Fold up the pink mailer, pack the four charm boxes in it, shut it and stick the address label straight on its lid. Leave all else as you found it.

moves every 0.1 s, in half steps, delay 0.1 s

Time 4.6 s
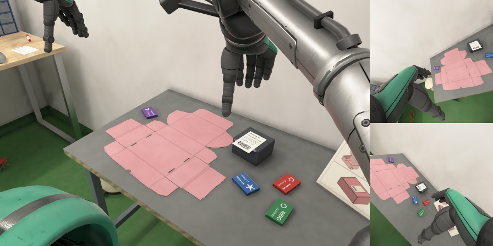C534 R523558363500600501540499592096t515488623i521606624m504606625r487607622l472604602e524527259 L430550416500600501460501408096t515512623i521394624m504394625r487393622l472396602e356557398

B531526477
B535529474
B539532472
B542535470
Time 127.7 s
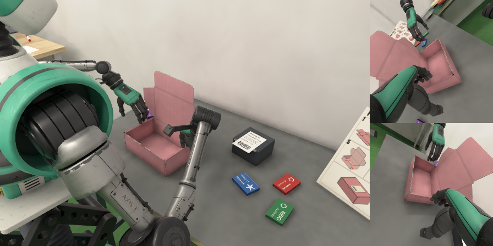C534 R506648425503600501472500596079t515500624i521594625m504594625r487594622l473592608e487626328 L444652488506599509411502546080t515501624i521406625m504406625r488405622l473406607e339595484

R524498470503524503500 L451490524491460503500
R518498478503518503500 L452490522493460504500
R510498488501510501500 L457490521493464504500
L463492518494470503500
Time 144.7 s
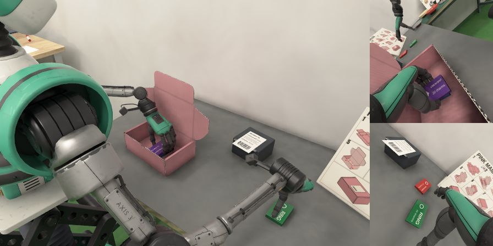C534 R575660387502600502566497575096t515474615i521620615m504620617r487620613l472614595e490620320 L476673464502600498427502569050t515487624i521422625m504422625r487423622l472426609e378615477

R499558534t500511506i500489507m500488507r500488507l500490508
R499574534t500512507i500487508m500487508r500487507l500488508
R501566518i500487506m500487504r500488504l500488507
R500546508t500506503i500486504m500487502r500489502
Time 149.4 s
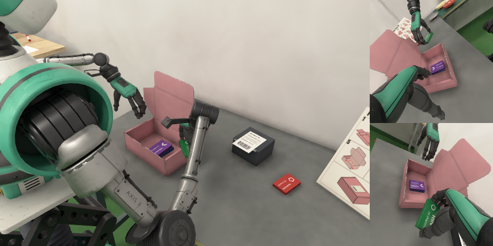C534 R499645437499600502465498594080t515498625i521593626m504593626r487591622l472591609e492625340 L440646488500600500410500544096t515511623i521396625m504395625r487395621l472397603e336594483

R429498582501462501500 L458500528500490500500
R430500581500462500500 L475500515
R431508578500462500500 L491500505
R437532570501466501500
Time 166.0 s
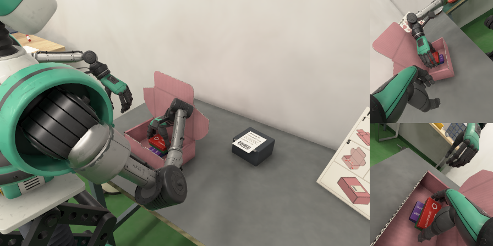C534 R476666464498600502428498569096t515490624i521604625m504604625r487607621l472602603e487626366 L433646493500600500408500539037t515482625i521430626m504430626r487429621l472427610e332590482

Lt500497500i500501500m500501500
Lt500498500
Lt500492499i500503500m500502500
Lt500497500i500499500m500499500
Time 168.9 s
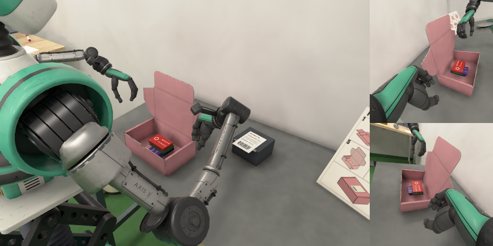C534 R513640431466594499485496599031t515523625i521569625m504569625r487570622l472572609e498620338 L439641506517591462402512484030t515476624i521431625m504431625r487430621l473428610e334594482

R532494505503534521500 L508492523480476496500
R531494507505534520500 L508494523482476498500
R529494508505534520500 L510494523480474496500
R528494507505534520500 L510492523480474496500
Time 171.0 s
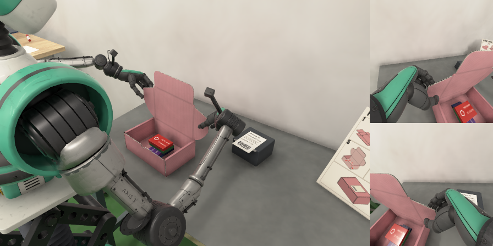C534 R518635451442567546562500578029t515525624i521568626m504569626r487569622l472571609e486629342 L460636506550567445426500433029t515475624i521431625m504431625r487431622l473428610e341598484

Rt500505500i500494500r500494500l500495500 Lt500495500i500505500m500505500r500505500l500505500
Rt500505500i500493500m500494500r500494500l500495500 Lt500495500i500506500m500505500r500505500l500505500
Rt500504500i500493500m500494500r500494500l500495500 Lt500496500i500506500m500505500r500505500l500506500
Rt500504500i500493500m500494500r500494500l500495500 Lt500496500i500506500m500505500r500505500l500506500
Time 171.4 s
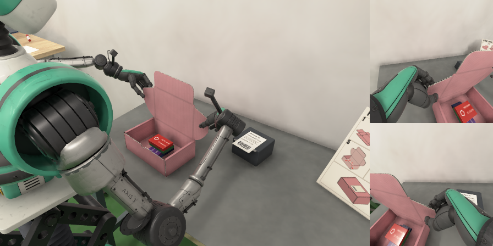C534 R518635451442567546562500578016t515530624i521561626m504562626r487562622l472566609e486629342 L460636506550567445426500433017t515470624i521438626m504437626r487437622l472434610e341598484

Rt500504500i500493500m500494500r500494500l501495500 Lt500496500i500506500m500505500r500505500l500506499
Rt500505500i500493499m500494499r500494499l501495500 Lt500496500i500506500m500505500r500505500l500506499
Rt500505500m500494499r500494499l500495500 Lt500495500i500506500m500506500r500505500l500506500
Rt500505500m500495500l500496500 Lt499495500i500505500m500506500r500505500
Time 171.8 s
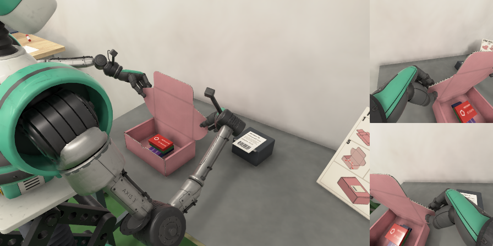C534 R519635451442567546562500578003t515536625i521553626m504554625r487554622l473559609e486629342 L460636506550567445426500433006t516465624i521445626m504444626r487443622l472442609e341598484

Rt500503499m500501500r500495500l500494500 Lt499495500m500505500r500505500l500504500
Rt500508497i500495498m500500499r500495500l500492500 Lt500498499i500504498m500501499r500506500l500505500
Rt501512495i499492497m500498498l500494500 Lt501492497i499506497m500501498r500506500l500506500
Rt501514495i499491497 Lt501487495i499508497m500502498
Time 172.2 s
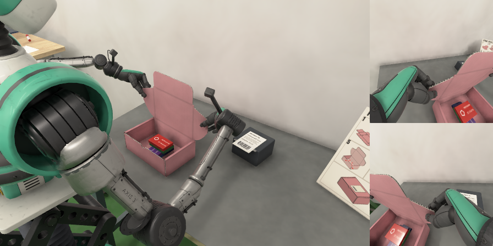C534 R518635451442567546562500578000t515537624i521552625m504552625r487549622l472551609e486629342 L460636506550567445426500433000t515463625i521448626m504448625r487450622l472448609e341598484

Rt501514495r501497499 Lt501485495i499509497m500503499r501503499
Lm500503499r501503498
hold
hold
R496500496500506500500 L496500496500494500500r500502499
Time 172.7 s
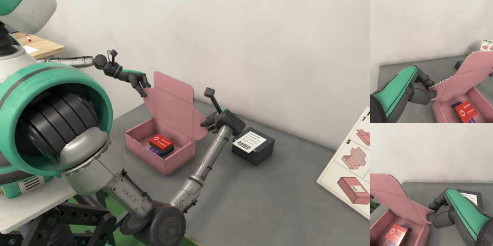C534 R519635451442567546562500578000t515537624i521551626m504551624r487549622l472549609e486629342 L460636506550567445425500433000t515462624i521448626m504449625r487451622l472451609e341598484

R490500493500514500500 L492500491500486500500
R486500488500524500500 L489500485500476503500
R482500487500528500500 L488500481499470501500
R476500486500534500500 L485500475500466500500
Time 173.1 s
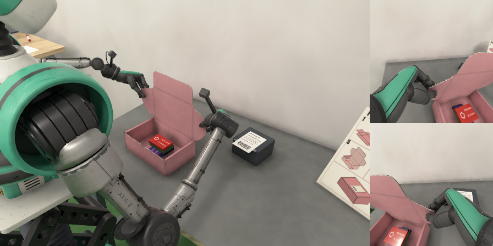C534 R517635450448567553571500570000t515537624i521551626m504551624r487549622l472549609e483631339 L459636505555568451434499425000t515462624i521448626m504449625r487450622l472451609e337595483

R474500489500538500500 L488500470500464500500e470512479
R469498490501540501500 L491500467500462500500e477538469
R465498494501540501500r501495498 L496500466499458499500
R463498499501542501500 L500500465499458499500
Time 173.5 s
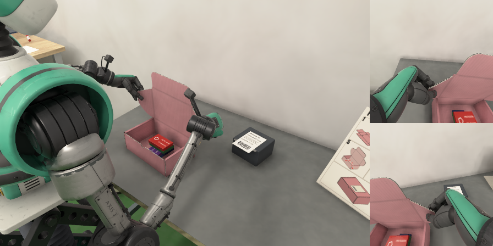C534 R514635447464567564587500549000t514538624i521551626m504551624r487549622l472549609e472635335 L457636500566568467455500411000t515462624i521448626m504449625r487450622l472451609e331596480

R463498501500542500500e419518515 L503500465499458499500
R463498504500542500500e439510510 L507500466500458500500
R463498507500540500500e459504506 L510500466500456500500
R464500511503540500500e471504510 L513500467500456500500
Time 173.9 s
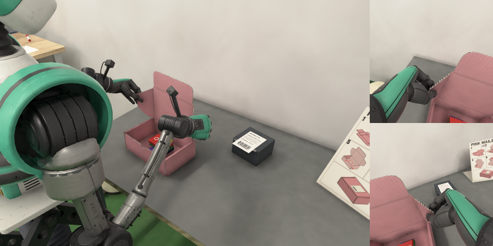C534 R508635446487568573598500517000t515538624i521553626m504551624r488546621l472549609e455639336 L457636495573567491488501401000t516461624i521446627m504449625r487453621l472451609e333612470

R466500513501540499500e481504518 L514500468499458501500
R467500517500540500500e485506528 L517502468499460501500
R468500519500538500500t500512496r500501500e489504538 L518502472500462500500
R472500520500534500500e494504541 L519502474500466500500
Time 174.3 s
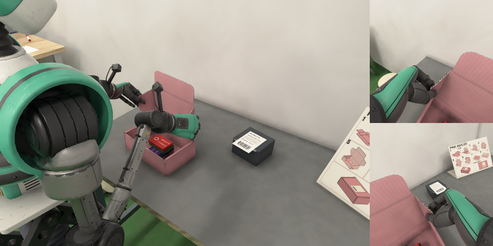C534 R503635448509567573599500488000t517538624i521555627m504551624r488545620l472549609e451640341 L459636490573567513517501402000t517461624i521445627m504449625r487453621l472451609e345625461

R475500520500530500500e501502540 L519502477499470501500
R480502516503524500500e499500534 L518502478499476499500
R481502512504516499500 L513504482500484497500t498488495i499514495m500502499
R481508504506506495500t498510496i500486495 L505510482506492495500
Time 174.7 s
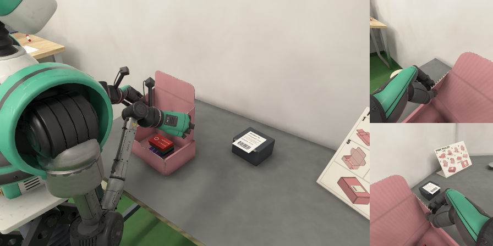C534 R500635450524566571595499469000t517539624i521556627m504551624r488546621l472549609e450640347 L461636488570566528536501407000t517461624i521444627m504448625r487453621l472451609e355631456

R479512495510500490500 L495514480510498490500
R476518489516496485500 L488520475515502486500
R474522486520496484500t496510497m500499500 L487524474516504482500
R474526486519494482500 L485528473518504481500t497489496e455492490
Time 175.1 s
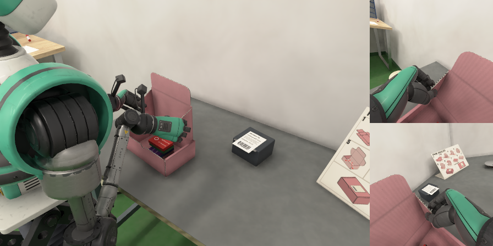C534 R498637448531558576594494467000t518539624i522556627m504551624r488546621l472549609e449640341 L459638485574558535539506408000t518461624i521444627m504448625r487453621l472451609e352632453

R474528486521494481500 L485532475518504481500
R475532488521494481500 L487534477519504482500
R478534488520494484500 L488536478518504484500
R482534489515492486500 L488538481516508488500
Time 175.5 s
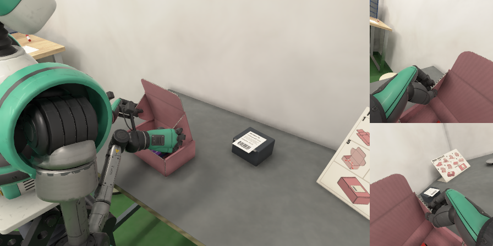C534 R494642444538540584593485466001t517539624i522557627m504551625r488546621l472549609e448637328 L455643481581540542540515409000t517461624i522443627m504448625r487453621l472451609e343630450

R485536490509488489500 L486538485512512492500t496489496
R489534491502486490500 L488538490507514499500
R492532491497484494500 L489534494503514506500
R497524497496486498500 L494526497
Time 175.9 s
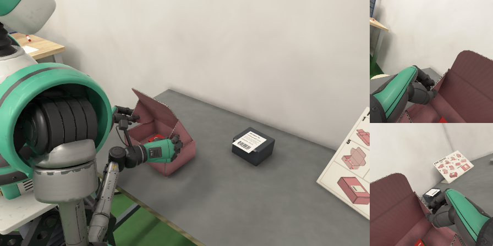C534 R492646441536534587593480469001t516538624i523558627m504552625r488546621l472549609e450636323 L452647479586533540535520409001t516461624i522443627m504448625r487453621l472451609e339628450

hold
L504512499498504504500
Ri497483494m500499499
hold
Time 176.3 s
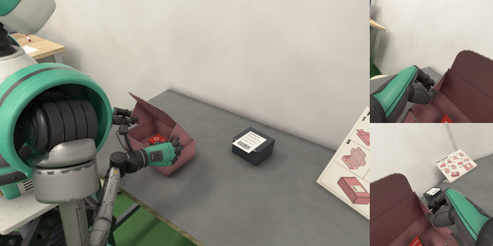C534 R492648440533534588594479473002t515538624i523558627m504552625r488546621l472549609e452635320 L451648479586534538533521408001t515461624i522443627m504448625r487453621l472451609e337627451

Rt500506498i499491497m500499500
Rt500501500i501499500m500499500
Rt500499500i501501500m500501500r500501500l500501500
R501506507t500499500i500501500m500502500r500502500l500502500
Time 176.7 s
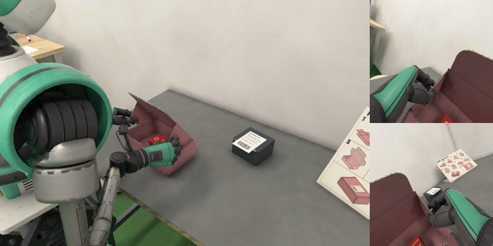C534 R492648440533534588594479473004t515537625i523560628m504552625r488546621l472549609e452635320 L451649479586534538533521408001t515461624i522443627m504448625r487453621l472451609e337627451

R503504506t500498500i500501500m500503500r500503500l500503500
Rt500499499i501505500m500503500r500503500l500503500 Lt499490497i498516494
Rt500494499i500510498m500509500r500508500l500511500
Rt500487499i499515496m500514500r500519501l500518500
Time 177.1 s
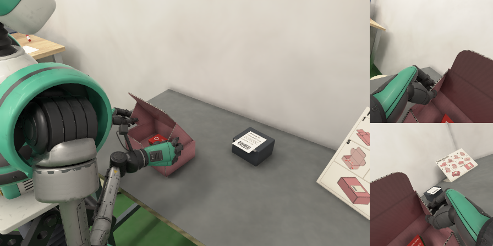C534 R492648440532535588594479474012t515533624i523563628m504557625r488551620l472555609e452635320 L451649479586534538533521408001t515462624i522443627m504448625r487453621l472451609e337627451

Rt500483500i499520493m500514500r500523501l500519500
Rt500483500i498523494m500516500r500522501l500518501
Rt500483500i499515500m500518500r499520500l499519500
Ri499506503m500515500r499514500l501513500
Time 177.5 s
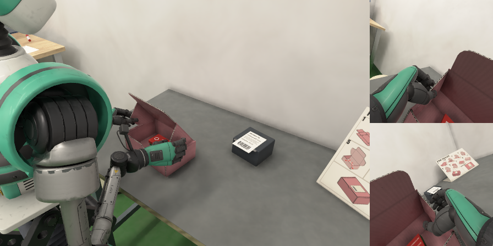C534 R492649441532535588594479474051t515515624i521585622m504575625r488576622l472577610e452635320 L451649479586534538532521408001t515462624i522443627m504448625r487453621l472451609e337627451

Rt500494500i500500503m500509500r500509500
Rl501502500
Rl500502499
Lt500489496i498517494
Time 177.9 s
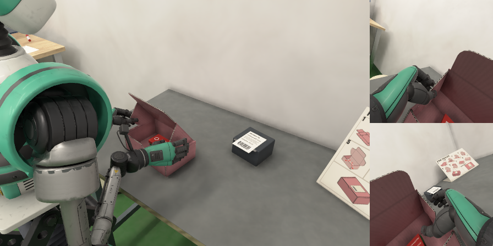C534 R492649441532535588594479475067t515506624i521588625m504587625r488588622l472588609e452635320 L451649479586534538532521408001t515462624i522443627m504448625r487453621l472451609e337627451

hold
R503500497499500501500
R502502493496500504500
R498506489491500508500
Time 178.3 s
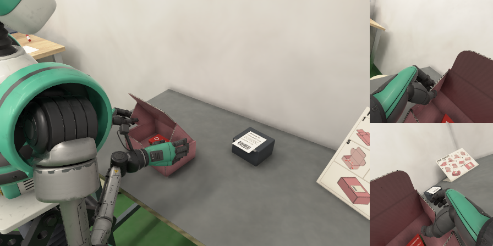C534 R492649440531537588595480475067t515506624i521588625m504587625r488588622l473586610e452635320 L451649479586534538532521408001t515462624i522444627m504448625r487453621l472451609e337627451

R494510484488500511500
R489512480487502512500e496494484
R495512472487502512500
R508510465485500514500
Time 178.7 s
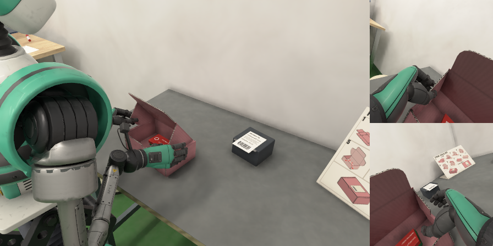C534 R490651436528546584596485476067t515506624i521588625m504587625r488588622l473586610e451633317 L451649479586534538532521408001t515462624i522444627m504449625r487453621l472451609e337627451

R534504474483496511500
R565494502480490505500
R591486527477482499500e581500523
R603480541475478496500e602494534
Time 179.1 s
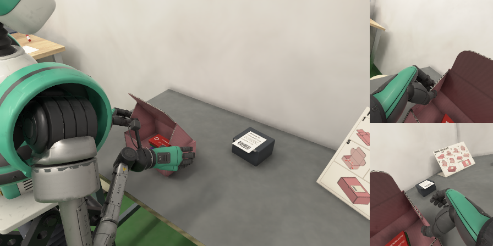C534 R501651435521558579598487484067t514506624i521588625m504587625r488588622l473586610e460632316 L451649479586534538532521408001t515462624i522444627m504449625r487453621l472451609e337627451

R593474539470476495500e606486535
R572462537470476495500t502503500e599478536
R546456531469474496500 Lt500487496m501500500
R526448528469474496500t501501500
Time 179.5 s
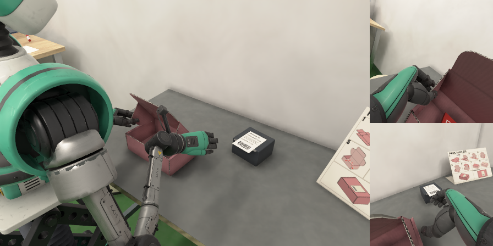C534 R515646442511571570598483502066t514506624i521588625m504587625r488588622l473586610e476630322 L452649479586534538532521408002t516463624i522444627m504449624r487453621l472451609e337627451

R513444523469474496500
R506442521469474496500
R503440521469474496500
R503440521469474496500
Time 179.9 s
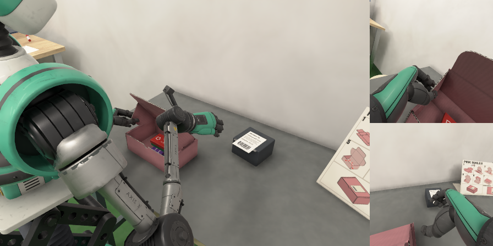C534 R516635446502584554596483524066t515507624i521588625m504587625r488588622l473586610e490624329 L452649479586534538532521408002t516463624i522444627m505449625r487453621l472451609e337627451

R502442523469474496500
R501442524470474495500
R493442528470474495500
R482444530470474495500e535462576
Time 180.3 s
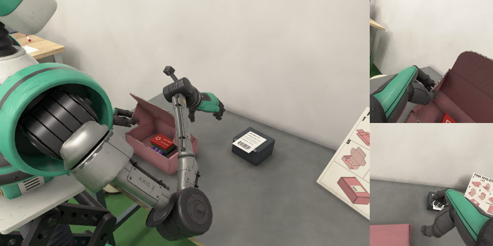C534 R516623450496594533588487546066t515507624i521588625m504587625r488588622l473586610e501617345 L452649479586534538532521408002t516463624i522444627m505449625r487453621l472451609e337627451

R460452540472476496500
R435462547476478495500
R410474553480482494500
R399482556485484492500
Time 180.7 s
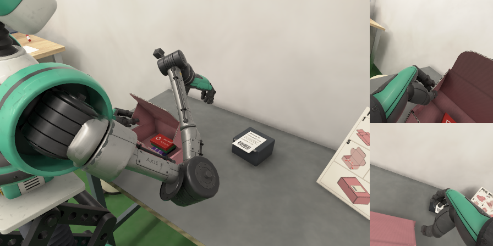C534 R506615457496599516580493560066t515507624i521588625m504587625r488588622l473586610e504612358 L452649479586534538532521408002t516463624i522444627m505449625r487453621l472451609e337627451

R397486554486486494500
R397488554487486495500e470480591
R396492553487486495500e467476588
R396498550487488498500e473462582
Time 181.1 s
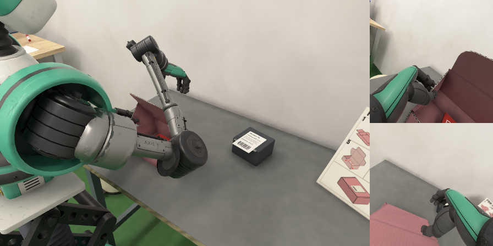C534 R483613469500600505572497569066t515507624i521588625m504587625r488588622l473586610e498608382 L452649479586534538532521408002t516463624i522444627m505449625r487453621l472451609e337627451

R402506544486492502500e482452571
R414516536487496507500e485450557
R430524519491498508500e492462535
R452524495498498504500e505478509 Lt500487496m499499501
